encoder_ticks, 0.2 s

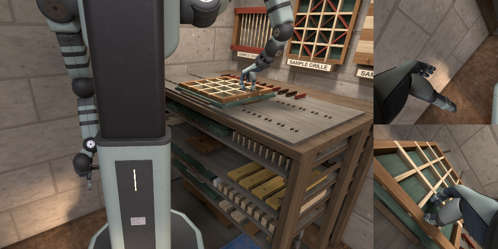R joints 144 48 -67 118 -53 -14 -99, 243 -455 891, -3 -2 -100, 83 55 -4, 29, tips 12 18 105, 20 59 105, 5 60 105, -8 34 55. L joints 24 1 9 54 34 66 43, 154 258 489, 7 3 -100, -90 -42 -8, 81, tips 13 10 103, 18 -89 104, 3 -89 105, -11 -90 102. Torso joints 767. Base. Camera -739 -89 1150, 91 -9 -40, -9 -100 3
3681,2596,1286,3386,1447,1889,921,29,12,18,105,20,59,105,5,60,105,-8,34,55,2325,2056,2148,2659,2440,2801,2533,81,13,10,103,18,-89,104,3,-89,105,-11,-90,102,767,0,0,2048

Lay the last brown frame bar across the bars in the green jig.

3683,2608,1284,3381,1439,1887,916,29,14,20,105,20,61,105,5,62,105,-8,34,55,2328,2057,2150,2664,2443,2804,2535,81,13,10,103,18,-89,104,3,-89,105,-11,-90,102,767,0,0,2048
